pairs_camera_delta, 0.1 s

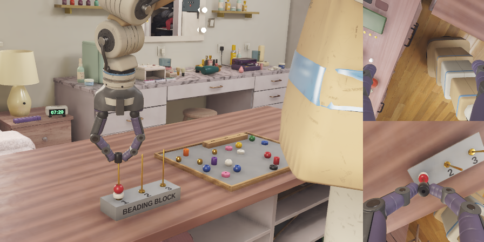R -126 66 866, -7 91 41, 98 -1 20, 11, tips 0 -14 146, 0 14 146. L -262 -19 451, -3 97 25, 35 -22 91, 126, tips 0 75 146, 0 -74 147. Base. Camera 410, 4 -97 -25

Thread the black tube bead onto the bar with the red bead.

R: position x=+0 y=+9 z=+2 grip=-11 thumb thumb_x=+0 thumb_y=+5 thumb_z=-2 index index_x=+0 index_y=-8 index_z=-3 | L: position x=+0 y=+0 z=+0 rotation rx=-0.1 ry=+0.0 rz=+0.0 | base forward=+0 left=+0 turn_left=+0.0
